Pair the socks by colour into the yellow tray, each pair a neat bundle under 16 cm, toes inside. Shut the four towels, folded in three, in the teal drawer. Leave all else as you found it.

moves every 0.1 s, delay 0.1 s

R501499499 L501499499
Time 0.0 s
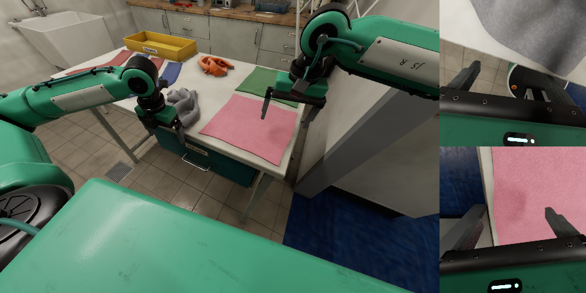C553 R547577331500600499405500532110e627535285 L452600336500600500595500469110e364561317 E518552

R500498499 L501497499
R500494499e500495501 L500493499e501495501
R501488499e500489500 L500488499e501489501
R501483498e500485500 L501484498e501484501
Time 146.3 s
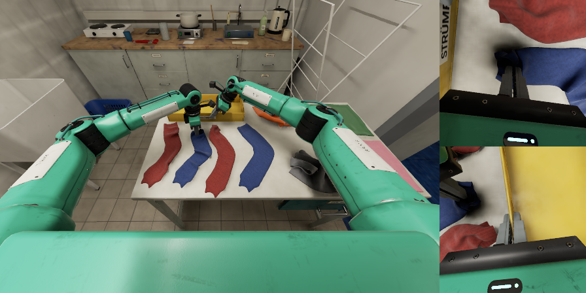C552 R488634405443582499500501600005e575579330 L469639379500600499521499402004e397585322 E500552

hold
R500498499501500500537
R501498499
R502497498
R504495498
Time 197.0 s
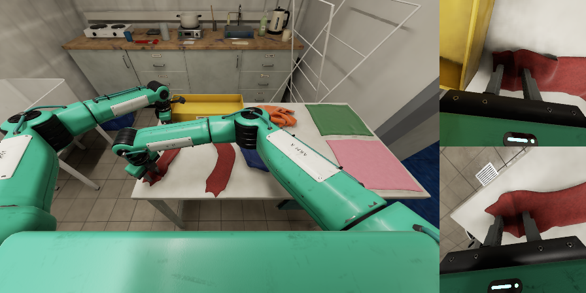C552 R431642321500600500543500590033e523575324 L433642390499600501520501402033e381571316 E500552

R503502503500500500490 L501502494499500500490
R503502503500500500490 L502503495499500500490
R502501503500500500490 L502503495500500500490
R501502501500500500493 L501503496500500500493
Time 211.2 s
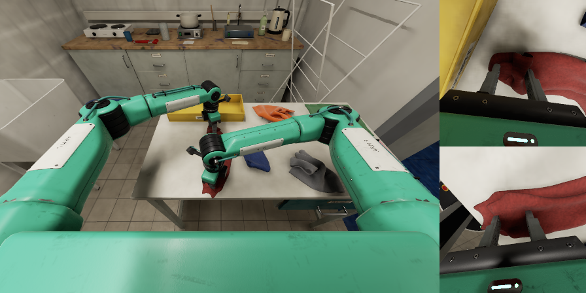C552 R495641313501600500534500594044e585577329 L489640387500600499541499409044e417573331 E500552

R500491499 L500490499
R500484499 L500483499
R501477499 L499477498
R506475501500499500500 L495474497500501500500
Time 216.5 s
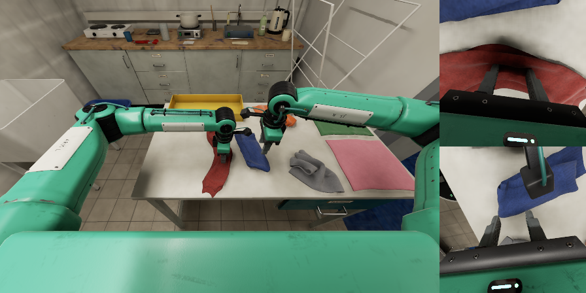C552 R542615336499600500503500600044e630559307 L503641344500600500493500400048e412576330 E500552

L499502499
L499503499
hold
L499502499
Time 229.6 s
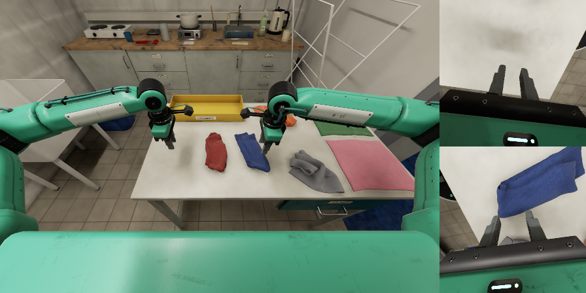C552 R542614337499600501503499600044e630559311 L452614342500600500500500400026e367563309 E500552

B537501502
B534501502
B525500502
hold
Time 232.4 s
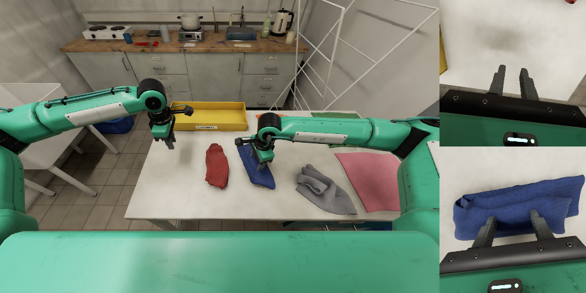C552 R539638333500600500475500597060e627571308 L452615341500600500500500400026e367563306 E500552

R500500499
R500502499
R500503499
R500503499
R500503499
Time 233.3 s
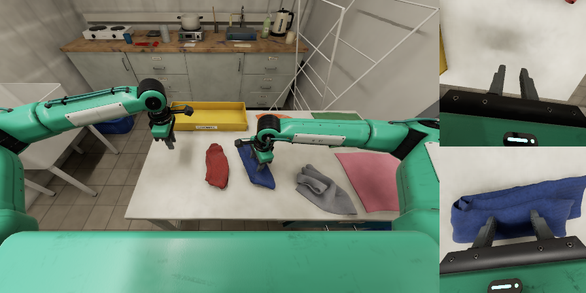C552 R539640333500600500475500597060e627572308 L452615341500600500500500400026e367563306 E500552

hold
R500502499
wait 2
R501502499500500500490
R500502499500500500490
R500502499499500500490
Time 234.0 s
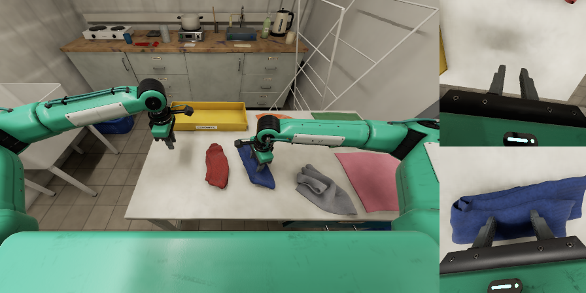C552 R539641333500600501475499597051e627572308 L452615341500600500500500400026e367563306 E500552

R501502499499500500490
R501502498500500500490
R500503498500500500490
R500503499500500500490
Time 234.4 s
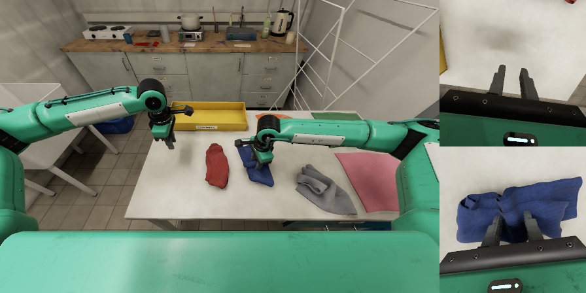C552 R539641333500600500475500597032e627572308 L452615341500600500500500400026e367563306 E500552

R501502499500500500490
R501503499500500500490
R501503499500500500490
R501502499499500500490
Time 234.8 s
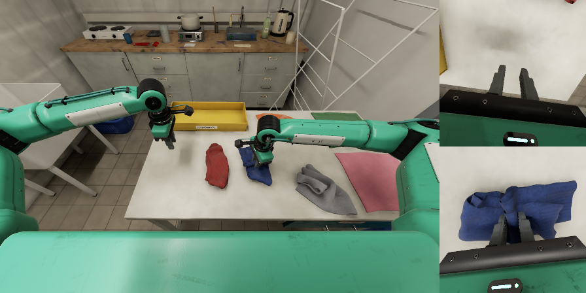C552 R539641333500600501475499597015e627572308 L452615341500600500500500400026e367563306 E500552

R501502499499500500492
R501503499500500499493
R501503498500500499494
R501502498500500500494
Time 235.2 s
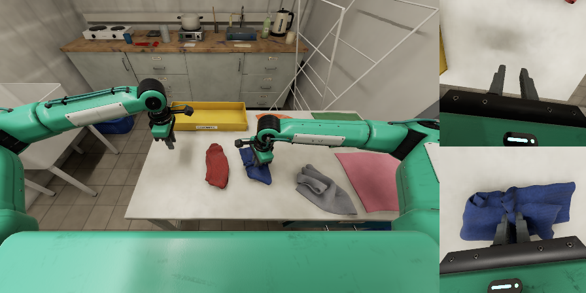C552 R539641333500600500475500597011e627572308 L452615341500600500500500400026e367563306 E500552

R501503499500500500495
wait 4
R501502498
hold
R501503499
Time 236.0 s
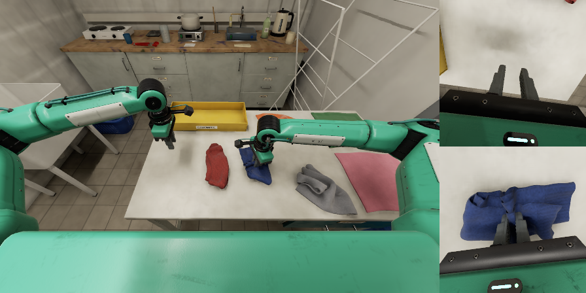C552 R539641333500600500474499597011e627572308 L452615341500600500500500400026e367563306 E500552

hold
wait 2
R500496499
R500489499
R499480499
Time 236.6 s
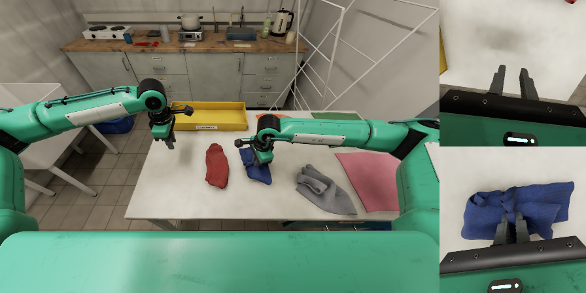C552 R539639333500600500474500597011e627571308 L452615341500600500500500400026e367563306 E500552

R498473500
R497470501
R496471503500502500500
R494473506500508500500
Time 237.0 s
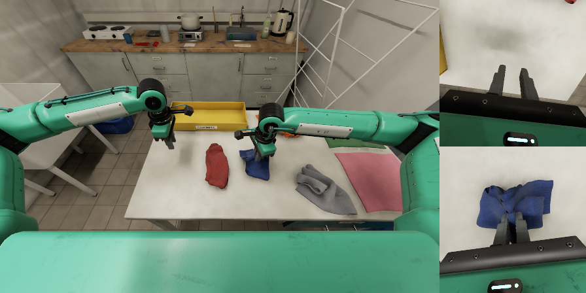C552 R537626334500600500476500597011e627566309 L452615341500600500500500400026e367563306 E500552

R492474508500513500500
R491475509500515500500
R490476510500516500500
R489476511500516500500e486486511
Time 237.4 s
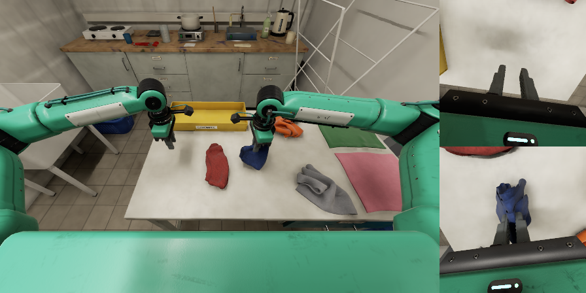C552 R533616339500600500497500600011e623561313 L452615341500600500500500400026e367563306 E500552

R489476511500516500500
R490477510500516500500
R490479511500516500500
R489483512500516500500
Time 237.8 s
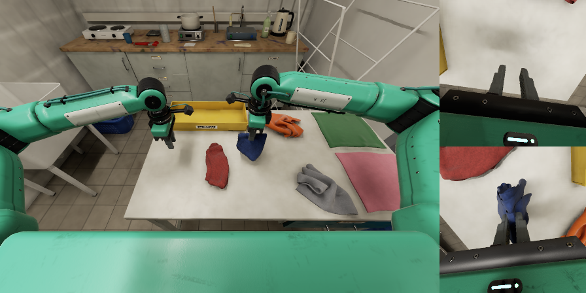C552 R529605344500600500522500598011e617555317 L452614341500600500500500400026e367563306 E500552

R489488513500516500500
R489492514501516500500
R488495514501516500500
R488496514500516500500
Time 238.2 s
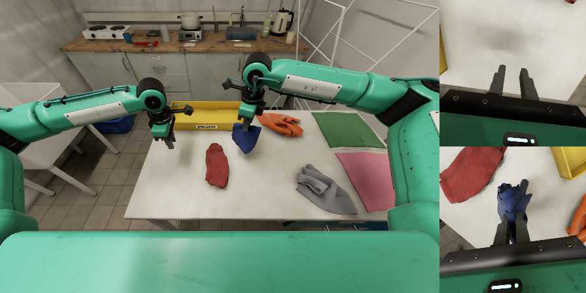C552 R524601351501600500545500589011e611553321 L452614341500600500500500400026e367563306 E500552

R489496514500516501500
R489496515501516501500
R488496515501516500500
R488496514501515500500
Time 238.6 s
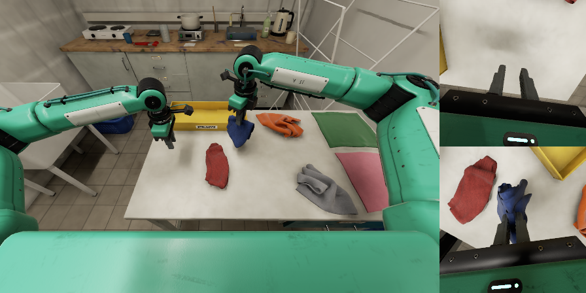C552 R518600358500600499566500576011e604552324 L452614341500600500500500400026e367563306 E500552

R489496514501515500500
R489496514500516500500
R489496514500516500500
R488496514501516500500
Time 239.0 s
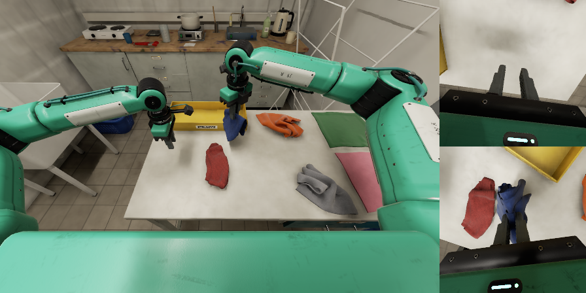C552 R513599365500600499582500558011e597551327 L452614341500600500500500400026e367563306 E500552

R488496515501516500500
R489497515500516500500
R489497514500516501500
R489496514501516501500
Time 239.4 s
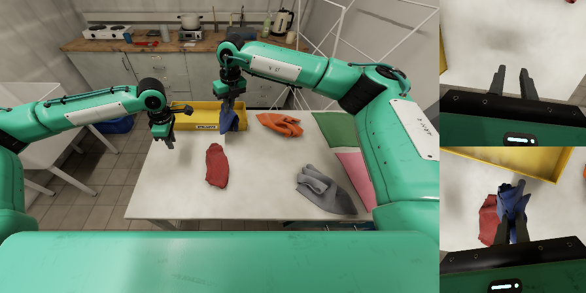C552 R508598372500600499593500536011e590550329 L452614341500600500500500400026e367563306 E500552

R489496514501515500500
R491497511501512500500
R494497507500509500500
R498498503500505500500
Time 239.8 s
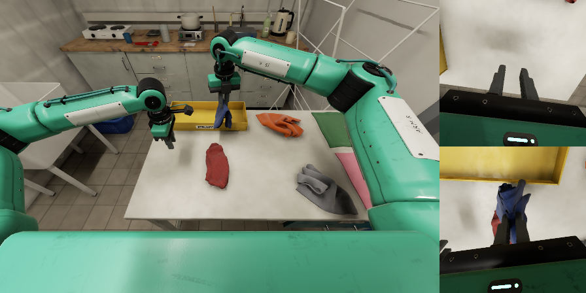C552 R503597377500600499598500518011e584549331 L452614341500600500500500400026e367563306 E500552

hold
R501499499
hold
hold
hold
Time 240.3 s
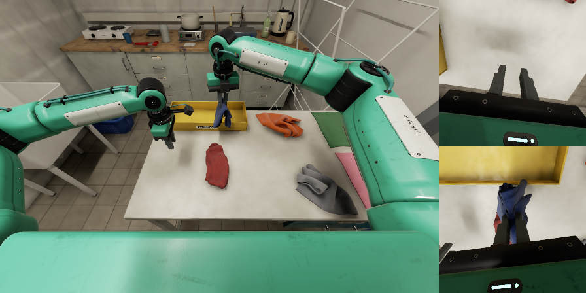C552 R503597378500600500599500517011e583549331 L452614341500600500500500400026e367563306 E500552

hold
hold
hold
hold
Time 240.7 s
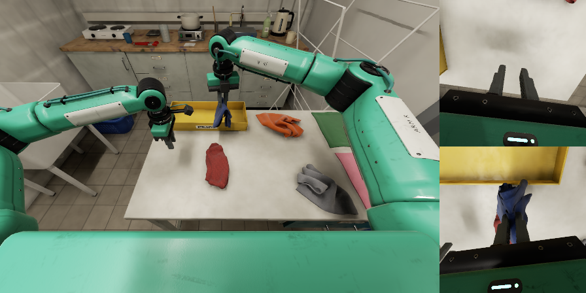C552 R503597378500600499599500517011e583549331 L452614341500600500500500400026e367563306 E500552

R497499505500502500500
R491498512500503500500
R485498519500504500500
R482498525501506500500
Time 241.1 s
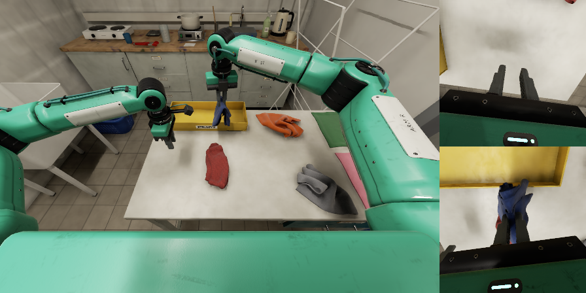C552 R500596382500600499599500514011e576549332 L452614341500600500500500400026e367563306 E500552

R481497528501507500500
R480497528501506500500
R480498527501506501500
R481499526501506501500
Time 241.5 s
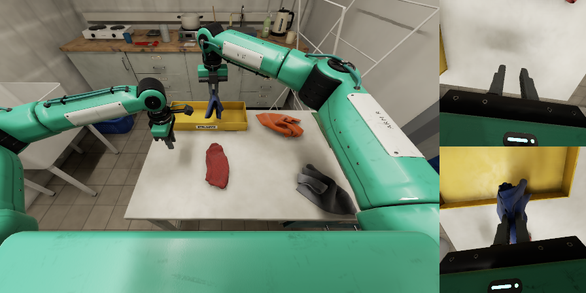C552 R491596394500600499600500505010e559548333 L452614341500600500500500400026e367563306 E500552

R485504522501504503500
R489510518502503505500
R494515514501502508500
R496518510500501510500
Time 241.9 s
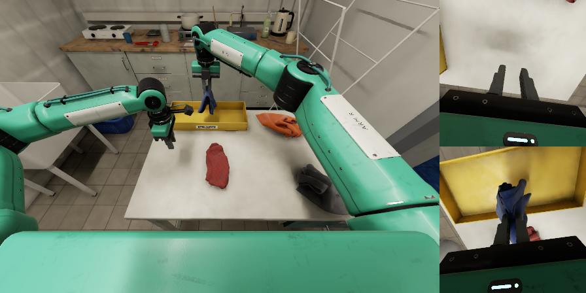C552 R485599404495600500600505499010e548551332 L452614341500600500500500400026e367563306 E500552

R499519506501500509500
R501518502501500508500
R503518500500500507500
R505518499500500507500
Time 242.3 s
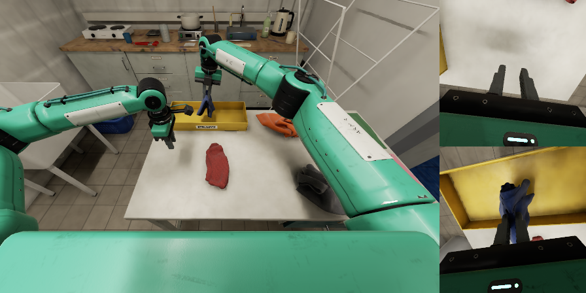C552 R484608407482598500598518499010e552558333 L452614341500600500500500400026e367563306 E500552

R506516498500500506500
R508514498500500506500
R511512499500500505500
R514511499500500505500
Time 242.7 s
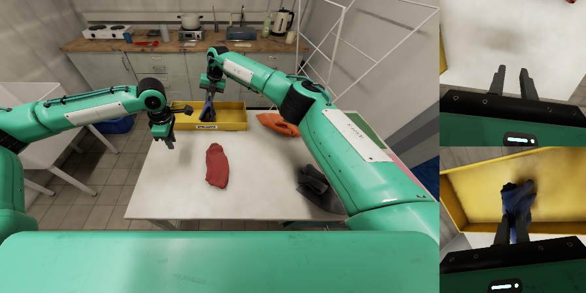C552 R487615407473596500596527500010e560563333 L452614341500600500500500400026e367563305 E500552

R514509498500500504500
R514508498500501504500
R514509499500501504500
R515509499500500503500
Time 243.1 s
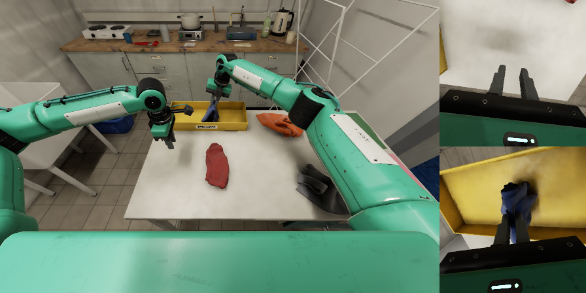C552 R493620407468595501595532499010e569568333 L452614341500600500500500400026e367563305 E500552

R515509499
R515510498
R515510498
R515509499
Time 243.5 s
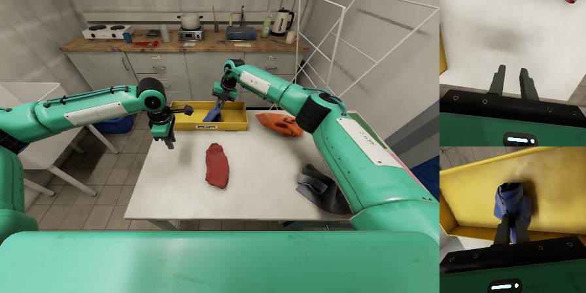C552 R499625407466594500594534499010e574571332 L452614341500600500500500400026e367563305 E500552

R515509499
R515510499
R515510499500500501500
R515508499
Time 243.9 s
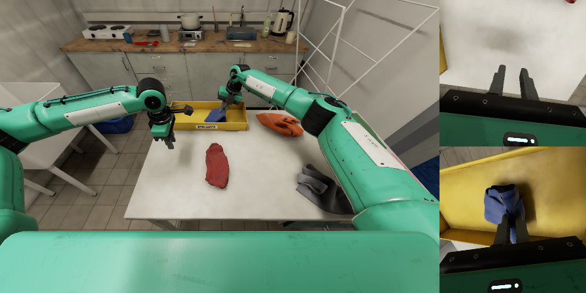C552 R505630407466594500594534499010e579573331 L452614341500600500500500400026e367563305 E500552

R515508498500500502500
R515508498
R516508499500500502500
R515507499
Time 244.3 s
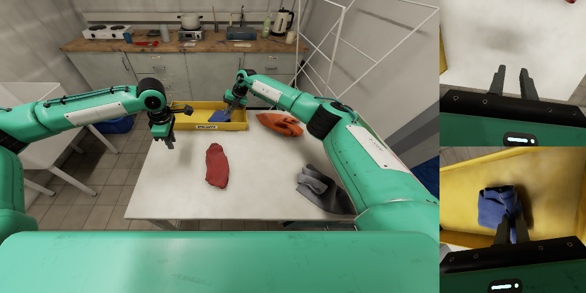C552 R511634407464593500593536500010e584576329 L452614341500600500500500400026e367563305 E500552

R513506499
R509504499500500501500
hold
R502500499
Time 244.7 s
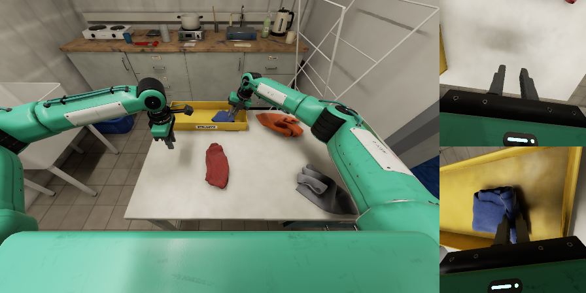C552 R516636407462593500593538500010e587578328 L452614341500600500500500400026e367563306 E500552

hold
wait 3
R501499498500500500520
hold
R501499499
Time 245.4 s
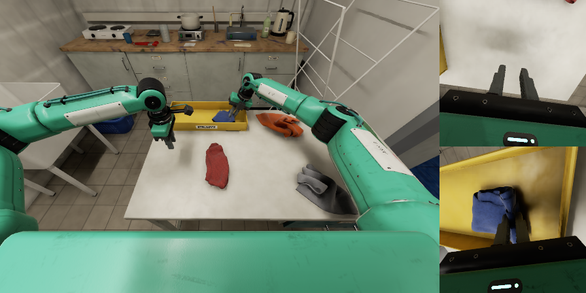C552 R516636407462593500593538500023e587578328 L452614341500600500500500400026e367563306 E500552

hold
hold
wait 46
R501498499
R502498499
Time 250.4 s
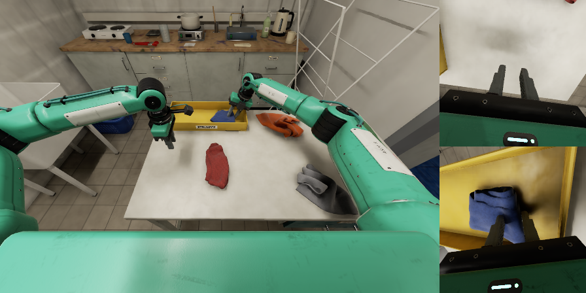C552 R516636407462593500593538499030e587578328 L452614341500600500500500400026e367563306 E500552

R503496499
R505494498
R507491498
R508489498
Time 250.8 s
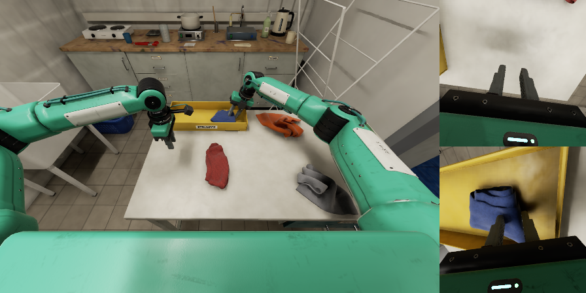C552 R518634407462593500593538500030e589577328 L452614341500600500500500400026e367563305 E500552

R507485499500500498500
R507482499500500496500
R507478499500500495500
R507475498500500493500
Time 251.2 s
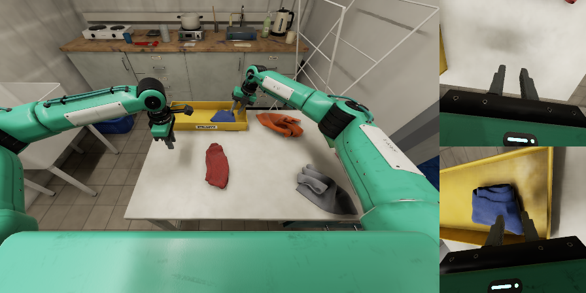C552 R521627407467594500594533499030e590572328 L452614341500600500500500400026e367563305 E500552

R505473495500500492500
R503474490500499491500
R501475482500497490500
R498476474501496489500
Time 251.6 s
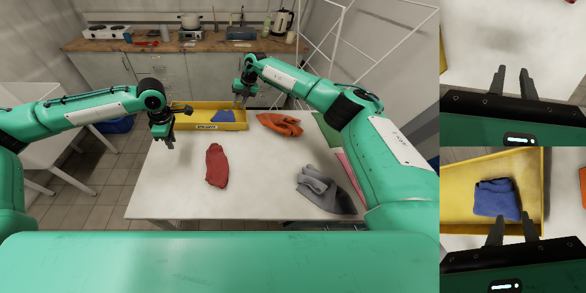C552 R523615403480598500598520502030e591563329 L452614341500600500500500400026e367563305 E500552

R497476471501496488500
R497476472500497488500
R497480478500497490500
R498486484500497493500
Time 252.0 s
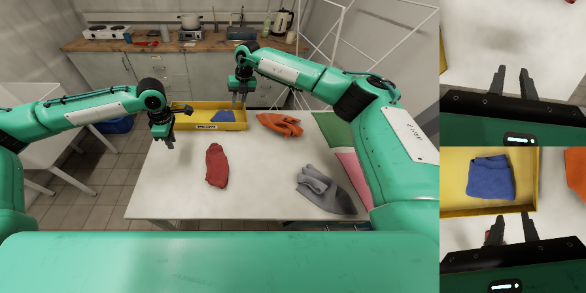C552 R521606392497600501600503507030e592555329 L452614341500600500500500400026e367563306 E500552

R499493491
hold
hold
R508498496500497500500 L507500498500499500534
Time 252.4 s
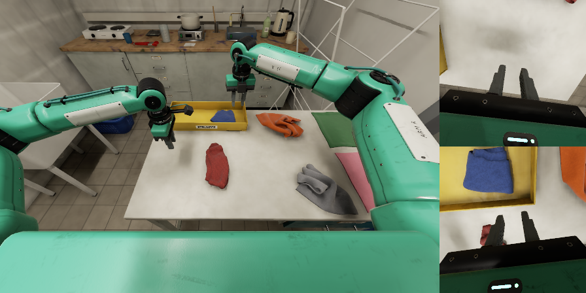C552 R521604390500600500600500508030e592553329 L452614341500600500500500400026e367563306 E500552

R516496493500493500500 L514501497
R525495490500489500500 L523502496500498500500
R531494488499486500500 L529503495500497500500
R534494488499485500500 L531504495500497501500
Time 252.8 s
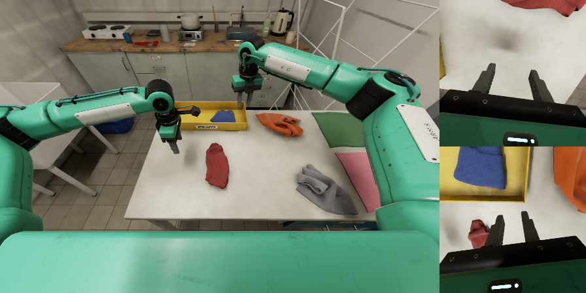C552 R530602386500600500597500524030e601553326 L461616340500600500504500400060e373564311 E500552

R534493488500485500500 L530504496500497500500
R533493487500485500500 L530504495501497500500
R532493487500484500500e526496485 L530504495501498500500e527501517
R533493487499484500500 L530504495500498500500
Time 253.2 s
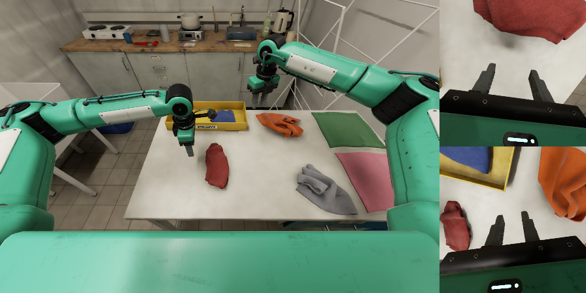C552 R545600381500600500588500547030e614552319 L474618338500600500508500400060e384566319 E500552

R533493487499485500500 L529503495500497500500
R532494488500485500500 L529504495500497500500
R531493488500485500500 L528505496500497499500
R528494489499488500500 L523509496
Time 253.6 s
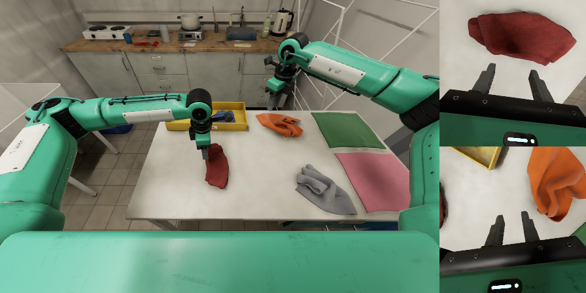C552 R559598376500600500575500566030e625552310 L487621337500600500512500401060e396568325 E500552

R524495491500490500500 L518513496500499500500
R521496493500491499500 L514516497
R520496494500493499500 L511518497
R517497494500494500500 L507518497
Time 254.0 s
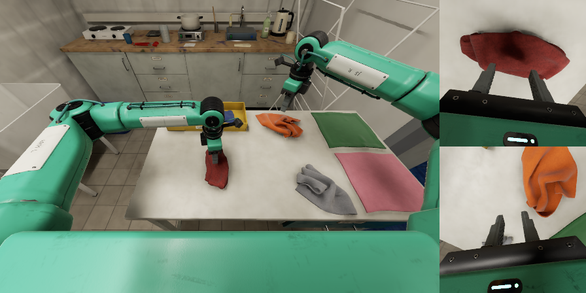C552 R570596373500600500565500576030e632552304 L494628335500600500513500401060e403573327 E500552

R515497495500495500500 L504516498
R513496495499496500500 L502515499
R511496496500496500500 L501513499
R508496497500497500500 L500510499
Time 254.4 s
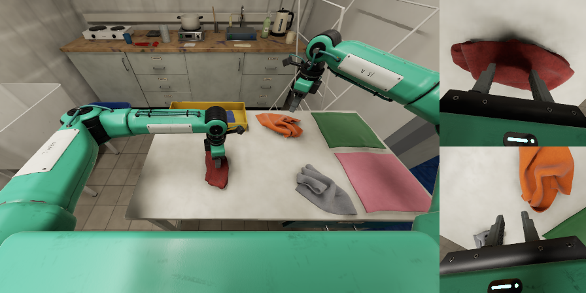C552 R576595371499600500559501581030e636552300 L496635335500600500513500401060e404577327 E500552

R505497497 L499507498
R502498498500499499500
L499500499
hold
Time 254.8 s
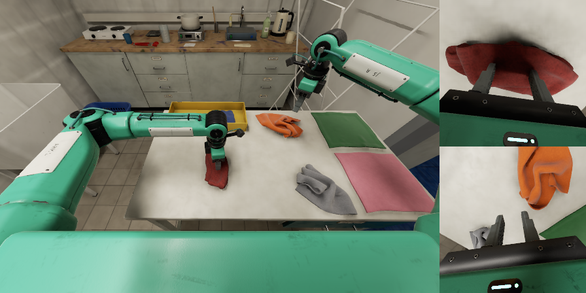C552 R578595370500600499558500582030e636552300 L496637335500600500513500401060e404578327 E500552

hold
L499500499
L499501499
L499502499
L499503500
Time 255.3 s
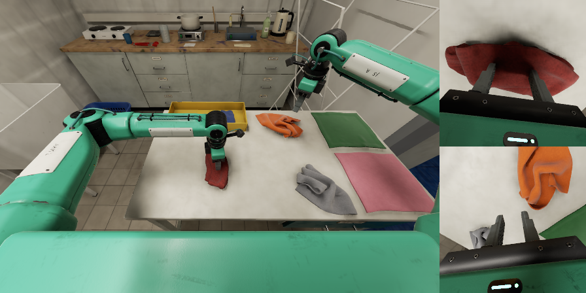C552 R578595370500600499558500582030e636552300 L495638335500600500513500401060e404578327 E500552

L499503500
L499503499
L499503499
L499503499
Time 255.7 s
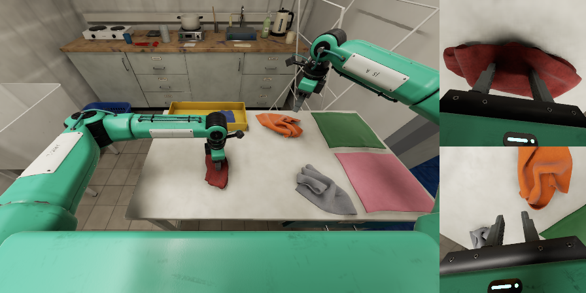C552 R578595370500600499558500582030e636552300 L495639335500600500513500401060e404579326 E500552

L499503499
L499503499
L499503498
hold
